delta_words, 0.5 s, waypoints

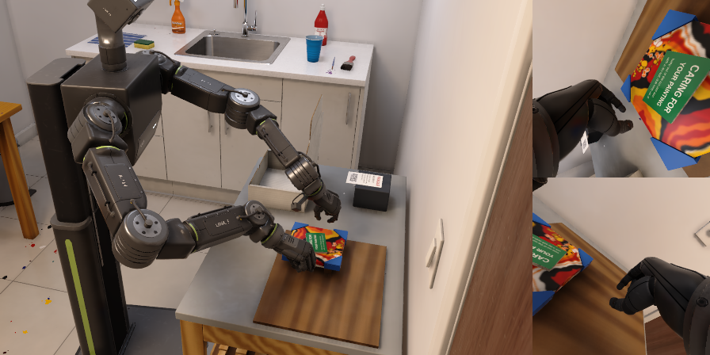R 116 861 997, 27 96 0, 93 -26 -26, 9, tips 13 24 104, 13 54 105, 5 37 62, -8 34 55, -18 33 50. L 187 862 1216, -7 90 43, -97 -16 17, 9, tips 13 -24 105, 13 -54 106, 5 -37 62, -8 -34 56, -18 -33 50. Base. Camera 1763, 1 51 86, 100 -2 0

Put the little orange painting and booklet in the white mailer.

R left 2 down 31 away 10 tipaway 0 close 1t500500501i500500500m500500500r500500500l500500500 L right 4 down 32 away 20 tipnear 1 cw 1 open 1t500500500i500500500m500500500r500500500l500500500 B500500500
